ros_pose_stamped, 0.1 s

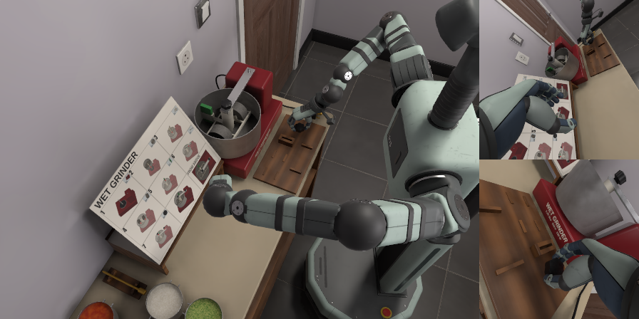R 351 -316 868, 0 1 -100, 100 3 0, 29, tips 13 18 104, 20 59 105, 5 61 105, -8 34 50. L 563 150 1146, 1 0 -100, -17 98 0, 45, tips 12 -11 104, 18 -68 106, 3 -68 105, -10 -69 102. Base. Camera 450 640 2085, 8 -55 -83, -100 -9 -4
right_pose: {position: {x: 0.3507, y: -0.3161, z: 0.8685}, orientation: {x: -0.695, y: -0.719, z: -0.004, w: 0.006}}
right_gripper: {position: 0.0293}
right_thumb: {thumb_x: 0.0125, thumb_y: 0.0179, thumb_z: 0.1045}
right_index: {index_x: 0.0202, index_y: 0.0590, index_z: 0.1053}
right_middle: {middle_x: 0.0051, middle_y: 0.0606, middle_z: 0.1053}
right_ring: {ring_x: -0.0083, ring_y: 0.0340, ring_z: 0.0499}
left_pose: {position: {x: 0.5633, y: 0.1499, z: 1.1460}, orientation: {x: -0.087, y: 0.996, z: -0.002, w: 0.005}}
left_gripper: {position: 0.0449}
left_thumb: {thumb_x: 0.0124, thumb_y: -0.0107, thumb_z: 0.1041}
left_index: {index_x: 0.0180, index_y: -0.0682, index_z: 0.1055}
left_middle: {middle_x: 0.0031, middle_y: -0.0682, middle_z: 0.1053}
left_ring: {ring_x: -0.0102, ring_y: -0.0690, ring_z: 0.1023}
base: {forward: 0.0000, left: 0.0000, turn_left: 0.000}

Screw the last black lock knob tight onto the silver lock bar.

right_pose: {position: {x: 0.3553, y: -0.3204, z: 0.8974}, orientation: {x: -0.694, y: -0.720, z: -0.003, w: 0.006}}
right_gripper: {position: 0.0148}
right_thumb: {thumb_x: 0.0137, thumb_y: 0.0357, thumb_z: 0.1003}
right_index: {index_x: 0.0192, index_y: 0.0505, index_z: 0.1034}
right_middle: {middle_x: 0.0047, middle_y: 0.0517, middle_z: 0.1021}
right_ring: {ring_x: -0.0083, ring_y: 0.0340, ring_z: 0.0486}
left_pose: {position: {x: 0.5634, y: 0.1497, z: 1.1460}, orientation: {x: -0.087, y: 0.996, z: -0.002, w: 0.005}}
left_thumb: {thumb_x: 0.0125, thumb_y: -0.0106, thumb_z: 0.1041}
left_index: {index_x: 0.0180, index_y: -0.0677, index_z: 0.1055}
left_middle: {middle_x: 0.0038, middle_y: -0.0683, middle_z: 0.1053}
left_ring: {ring_x: -0.0103, ring_y: -0.0688, ring_z: 0.1022}
